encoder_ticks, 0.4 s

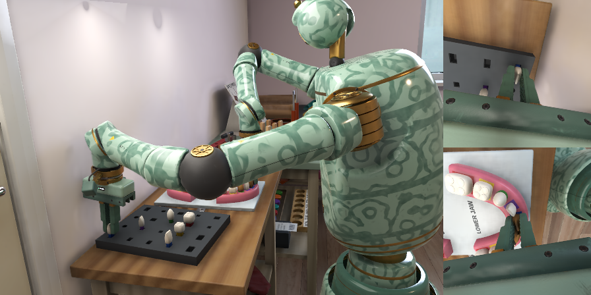R joints 132 12 -118 126 119 -68 22, 370 -35 51, 0 0 -100, -98 -19 0, 11. L joints 92 40 -71 72 111 -111 -32, 650 301 45, 9 0 -100, 99 -14 9, 11. Torso joints 188. Base. Camera 191 987 432, 25 -93 -26, -97 -24 -5
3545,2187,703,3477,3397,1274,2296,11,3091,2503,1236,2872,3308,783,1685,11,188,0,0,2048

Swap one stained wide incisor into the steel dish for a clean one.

3580,2200,729,3481,3455,1252,2279,0,3124,2506,1233,2877,3346,743,1718,0,188,0,0,2048
